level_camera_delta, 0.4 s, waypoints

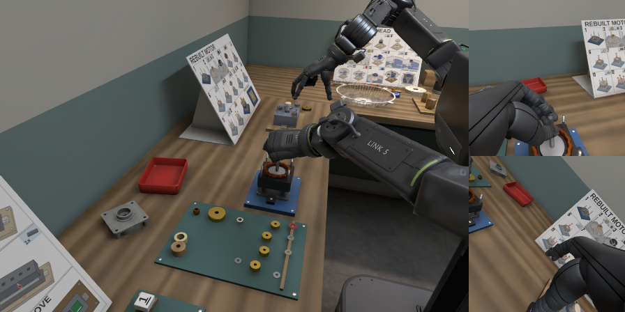R 231 309 864, 0 100 0, -99 0 10, 81, tips 13 -11 103, 20 88 105, 6 90 105, -8 34 56, -18 33 50. L 110 356 626, 1 77 64, 98 11 -16, 3, tips 12 -29 104, 20 -45 105, 5 -46 105, -9 -36 48, -18 -35 43. Base. Camera 482, 1 51 86, 100 -2 0

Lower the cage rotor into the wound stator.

R500500500i500501500m500500500r500500500l500500499 L500500500500500500511t500507500i500491500m500491500r500501501l500501501 B500500500
